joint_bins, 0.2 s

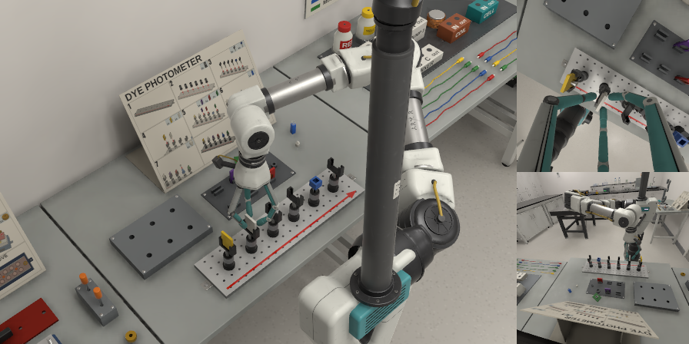R joints 121 40 -110 114 -72 77 -22, 429 -71 130, -3 5 -100, 2 -100 -5, 26, tips 0 -21 199, 16 10 199, -16 10 199. Torso joints 267. Base. Camera -328 556 1406, 51 -43 -75, -65 -76 0

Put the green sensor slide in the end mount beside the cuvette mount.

128 128 128 128 128 128 128 42 128 128 128 129 128 128 127 127 129 128 128 128 128
